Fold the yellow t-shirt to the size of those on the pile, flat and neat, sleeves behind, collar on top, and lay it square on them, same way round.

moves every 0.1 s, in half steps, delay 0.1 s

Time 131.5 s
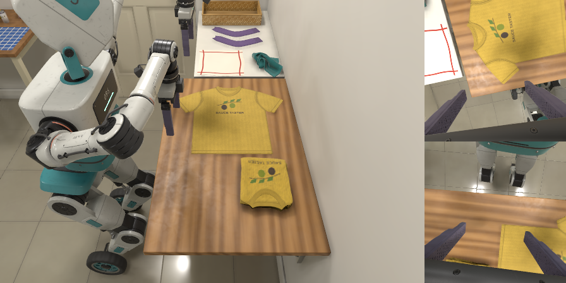C547 R472687444500600500507500600128e452632373 L481674544500600500493500400128e413620573

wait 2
L500500506
L498500514500500498500
L497500522498498498500e484506508
L495500528496498498500e480506511
L495502534496500496500e476512515
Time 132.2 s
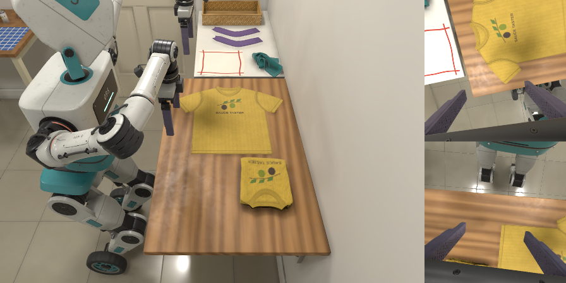C547 R472687444500600500507500600128e452632373 L480674548501600499494499400128e411620575

L493504542496500496500e473516519
L489508548496500496500e471520521
L487512550496500496500e469526523
L485516552494502494500e467532523
L485522552492502494500e467536525
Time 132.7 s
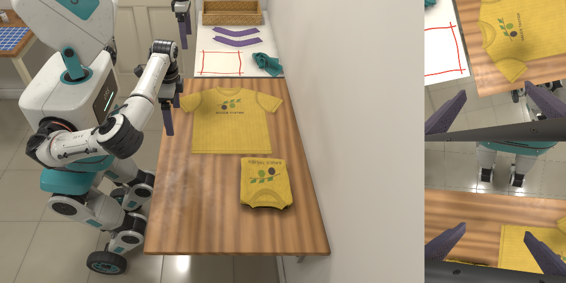C547 R472687444500600500507500600128e452632373 L477676560505600494493494400128e403626580

L485528550492504496500e471540525
L485536546492508496500e475544525
L487542542490510496500e477548523
L489548534490512496500e483552523
L493554526490516496500e487556520
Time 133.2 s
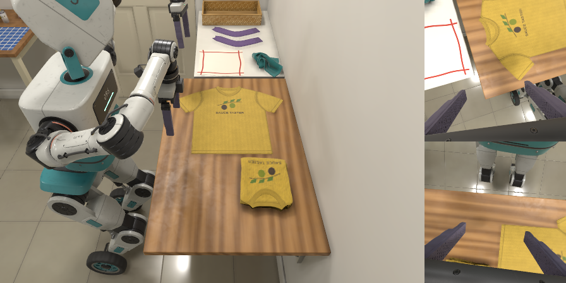C547 R472687444500600500507500600128e452632373 L474686573510598483486484402128e395638587

L498558516490520496500e495558518
L504560504490524496500e509564518
L510562494490528496500e512560514
L516562486492530494500e520554509
L521558475494532494500e530558509
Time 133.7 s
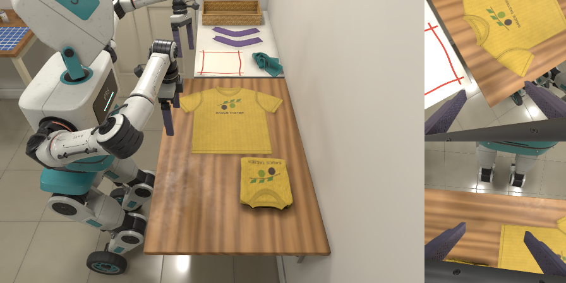C547 R472687444500600500507500600128e452632373 L474702575509595470463475410128e395655592

L527552467496536494500e540552505
L531546461498540494500e544538501
L531542459500540494500
L533534459504540492500
Re500500502 L535526459506540492500e550516491
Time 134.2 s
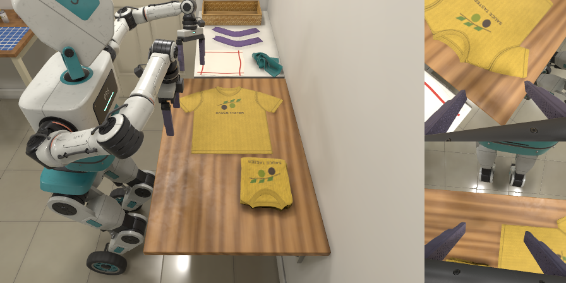C547 R472687444500600500507500600128e452632373 L482716565502594466432476430128e406667593

L535518459508542492500e550504491
Re500500500 L539512459510546490500e556494486
L535508465512542492500e552492487
Re500500502 L529504473514536492500e544488485
L527500479514534492500e538482485
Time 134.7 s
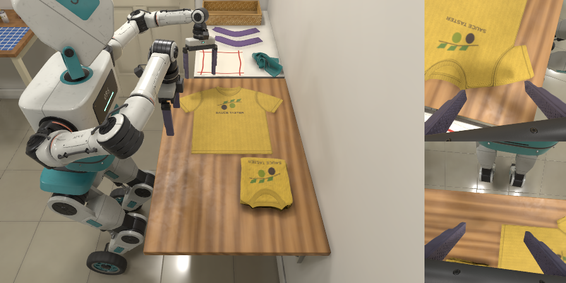C547 R472687444500600500507500600128e452632373 L492720555497597474409487461128e420669590

L528494483516532494500e536480483
L526492489516528494500e536476483
L522488493514526494500e528474485
L520486497514522496500e520474487
L518488499514518496500e520478487
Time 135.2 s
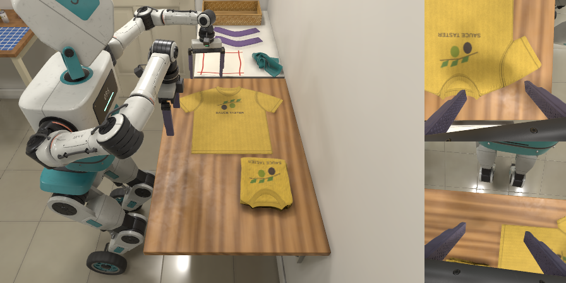C547 R472687444500600500507500600128e452632373 L499718551498599489401496487128e430663585

L514488500512516496500e516482490
L510490502510514498500e512486492
L508492502508510498500e508488494
L506494502506506498500e504488496
L504496502
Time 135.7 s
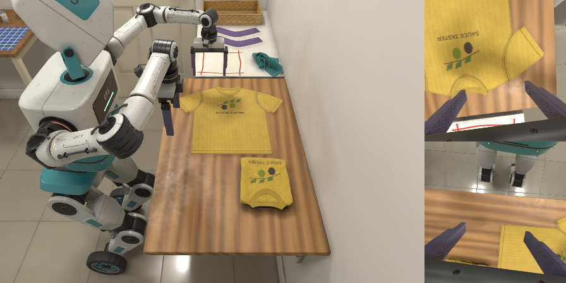C547 R472687444500600500507500600128e452632373 L502715552500600499400500500128e434658583

hold
hold
hold
R508512504500512500493 L500504500500500500493
R518526507500526500486 L500510500500500500486
R522530509500530500500 L500512500
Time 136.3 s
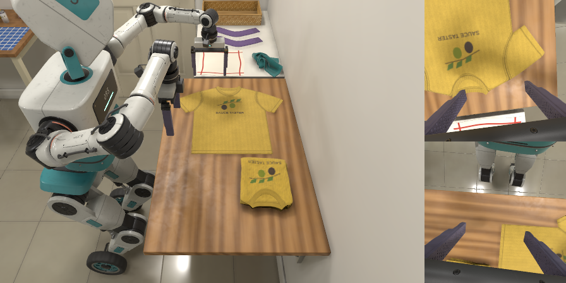C547 R472688445500600500511500599128e452632373 L502715552500600500400500500128e434657582

R522530507500530500480 L500510500500500500492
R520528507500530500500 L498510500
R520528507500530500492 L500510500500500500494
R520530509500530498500 L500510500
R522530509500530498493 L500510500500500500493
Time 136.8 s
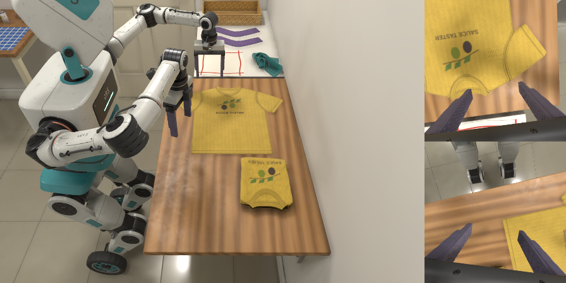C547 R478696447499600500539500592101e455635376 L502718552500600500400500500101e434658583

R522528509502530500500 L500510500
R520528507500530500494 L500510500500500500493
R520530507500528500500 L500510500
R520530509500528498493 L500512500500500500493
R522528507500530498500 L500512500
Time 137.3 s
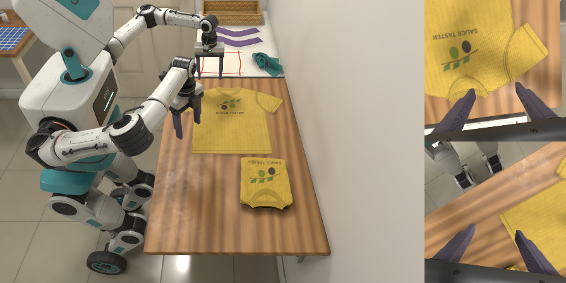C547 R484704449500600500564500577088e457638379 L502721552500600500400500500087e434659583

R520528507500530500493e504504514 L500510500500500500494
R520530509500530500500 L500510500
R522528509502530500493 L500510500500500500493
R520530507502530500500 L500510500
R520530507500528498493 L500510500500500500493
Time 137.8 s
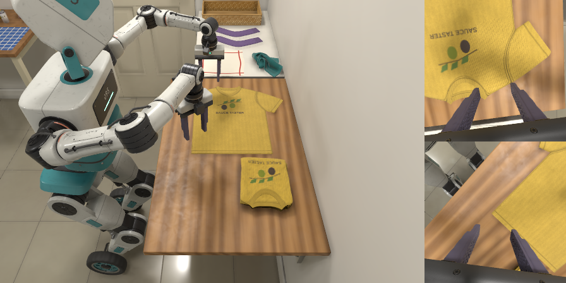C547 R490712452500600500583500555067e459640384 L502724552500600500400500500067e434660583

R520528509500528498500 L500510500
R522528509500530500494 L500510500500500500493
R522530507500530500500 L500510500
R520530507500530500493 L500510500500500500493
R520530509500530498500 L500510500
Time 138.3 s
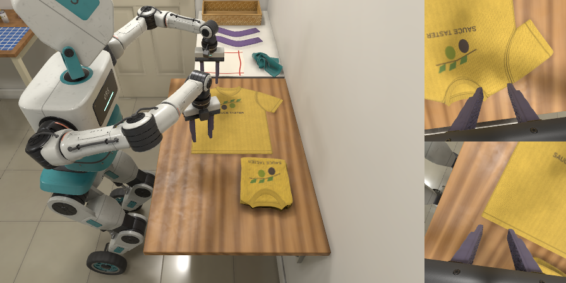C547 R496721454500600500596500530054e461644388 L502726552500600500400500500053e434661583

R522528509500530498493 L500510500500500500494
R520528507500530500500 L500512500
R520526507502526500500 L500510500
R512516506502516498500 L500506500
hold
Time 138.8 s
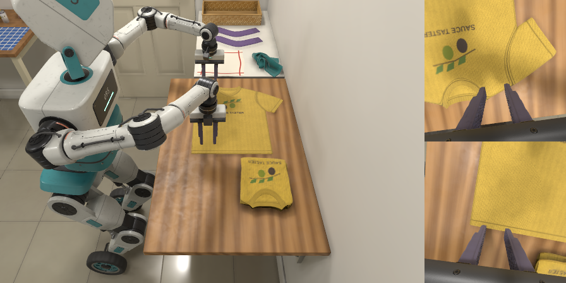C547 R501729456500600500600500502040e462649393 L502729552500600500400500500040e434662583

hold
hold
R500516500 L500514502
R500530502 L498530504
R500534504 L498534506
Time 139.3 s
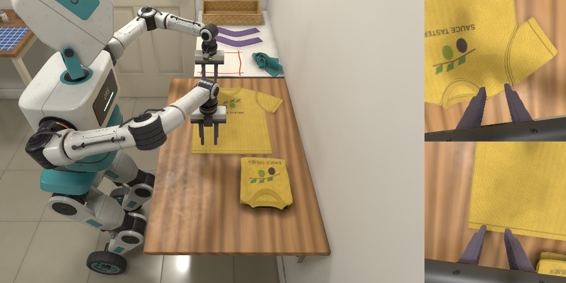C547 R502731456501600500600499499040e463650393 L502731552500600500400500500040e434662583

R500530504 L498530504
R498526502 L498526502
R500522500500500500500 L500522502
R500518500 L500516502e498494500
R500514500e500502506 L500514500e502496502
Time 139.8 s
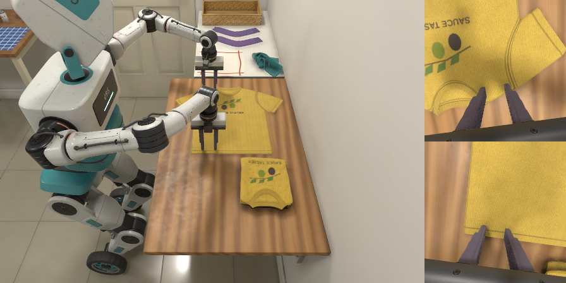C547 R502739457500600500600500499040e464654394 L502739553500600500400500500040e434665584

R500512500 L500510498
R500510502 L500512500
R500508500 L500508500
R500506500 L500506500
hold
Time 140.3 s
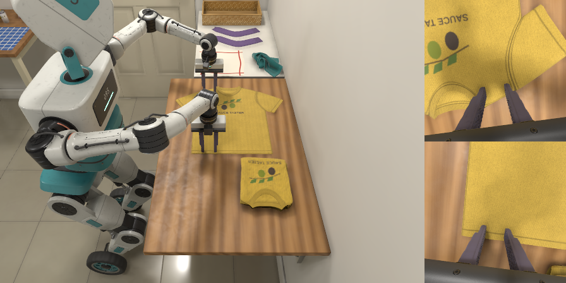C547 R502741457501600500600499499040e464655395 L502741553500600500400500500040e434664584

hold
R500506500500500500494 L500506500500500500494
hold
hold
hold
hold
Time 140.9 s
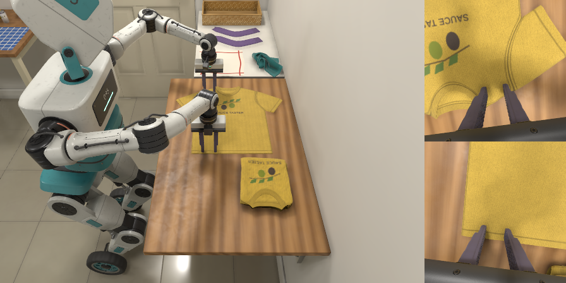C547 R502741457501600500600499499034e464655395 L502742553501600500400501500034e434665584

hold
R500504500500500500496 L500504502500500502495
hold
hold
R500504500500500500494 L500504502500500500495
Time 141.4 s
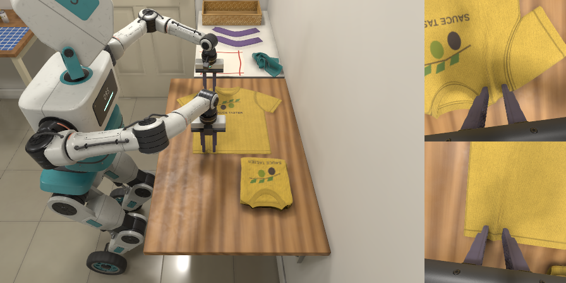C547 R502741457501600500600499499030e464655395 L502741553500600500400500500029e434665583

hold
hold
hold
R500504498500500502495 L498504500500500500495
hold
hold
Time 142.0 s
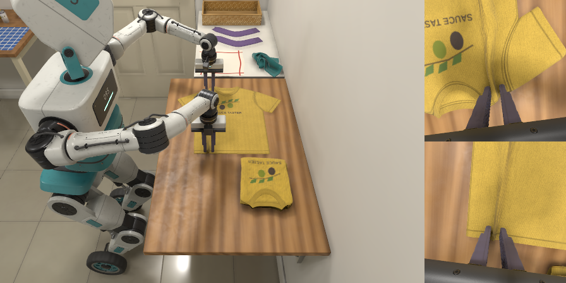C547 R502741457500600501600500499019e464655395 L502741553501600500400501500020e434665584

hold
R500504500498500500495 L500504502500500502495
hold
hold
hold
R502504498500500500495 L500504500500500500495
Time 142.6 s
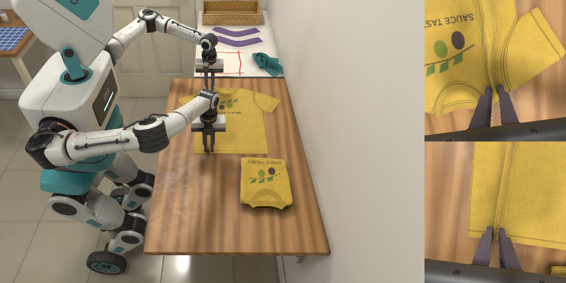C547 R502741457500600500600500499014e464655395 L502741553500600500400500501015e434665583

hold
hold
R500504500
R500504500500500500497 L498504502502500500497
hold
